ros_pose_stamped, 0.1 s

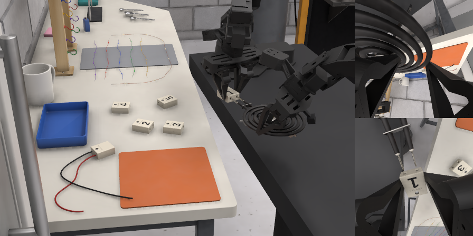R 210 -89 87, 6 -7 -100, 95 31 3, 35. L 193 92 94, 49 -35 -80, 71 70 14, 43. Camera 586 959 639, -20 -85 -49, -97 23 0
right_pose: {position: {x: 0.2095, y: -0.0886, z: 0.0874}, orientation: {x: 0.586, y: 0.809, z: -0.012, w: 0.044}}
right_gripper: {position: 0.0345}
left_pose: {position: {x: 0.1930, y: 0.0921, z: 0.0945}, orientation: {x: 0.385, y: 0.866, z: -0.061, w: 0.312}}
left_gripper: {position: 0.0425}

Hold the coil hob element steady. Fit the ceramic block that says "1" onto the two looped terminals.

right_pose: {position: {x: 0.2077, y: -0.0847, z: 0.0870}, orientation: {x: 0.586, y: 0.809, z: -0.013, w: 0.043}}
right_gripper: {position: 0.0240}
left_pose: {position: {x: 0.1931, y: 0.0922, z: 0.0943}, orientation: {x: 0.386, y: 0.866, z: -0.060, w: 0.312}}
left_gripper: {position: 0.0325}
